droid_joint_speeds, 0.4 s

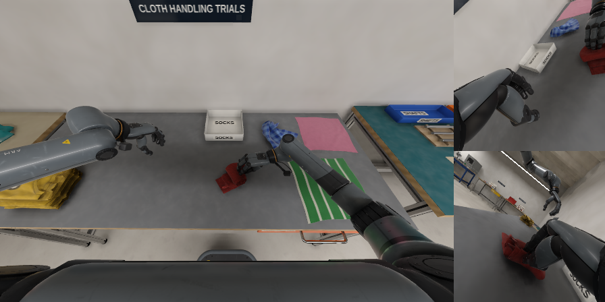R joints 23 38 -33 83 118 -70 -89, 482 -72 840, -8 57 -82, -11 81 58, 3, tips 15 34 124, 24 52 125, 6 54 126, -13 48 121. L joints 8 97 -23 134 67 -40 29, 494 275 1009, 1 0 -100, -89 45 -1, 36, tips 17 -21 123, 26 -73 125, 6 -73 125, -15 -73 121. Torso joints 708. Base. Head 0 52. Camera 126 0 1456, 62 0 -79, 0 -100 0

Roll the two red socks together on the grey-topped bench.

[0.30, 0.27, -0.40, 0.55, -0.55, 0.23, 0.73, 1.00, 0.000, 0.000, 0.000, 0.000, 0.000, 0.000, 0.000, 0.000, 0.000, 0.000, 0.000, 0.000, 0.01, 0.00, 0.00, 0.00, 0.01, -0.01, 0.00, 0.62, 0.000, 0.000, 0.000, 0.000, 0.000, 0.000, 0.000, 0.000, 0.000, 0.000, 0.000, 0.000, -0.002, 0.000, 0.000, 0.000, 0.00, 0.00]
